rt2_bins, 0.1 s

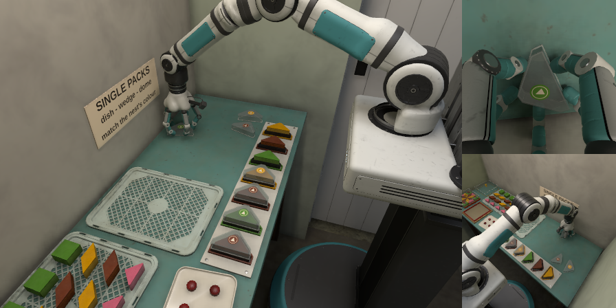R 720 -112 23, 0 0 -100, 89 45 0, 61, tips 0 -35 147, 33 -10 147, 25 32 147, -24 32 147, -35 -11 148. Base. Camera 234 736 662, 26 -74 -62, -94 -33 0

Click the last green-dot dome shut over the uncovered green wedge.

0 128 128 128 128 128 128 187 128 130 127 125 129 127 126 125 127 130 125 127 131 129 127 128 128 128
